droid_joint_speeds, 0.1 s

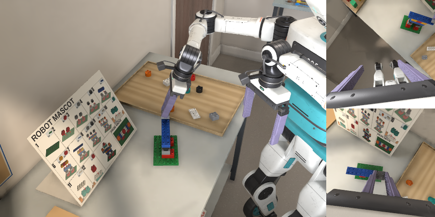R joints 85 50 -84 103 -111 89 77, 536 -272 151, 30 -14 -95, -41 -91 0, 30. L joints 109 25 -85 108 111 -97 85, 368 60 277, 0 0 -100, 0 -100 0, 128. Torso joints 352. Base. Camera 977 673 1001, -32 -71 -63, -91 42 0

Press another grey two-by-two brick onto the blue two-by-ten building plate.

[0.00, 0.00, 0.00, 0.00, 0.00, 0.00, 0.00, 1.00, 0.00, 0.00, 0.00, 0.00, 0.00, 0.00, 0.00, 0.00, 0.000, 0.000, 0.000, 0.00]
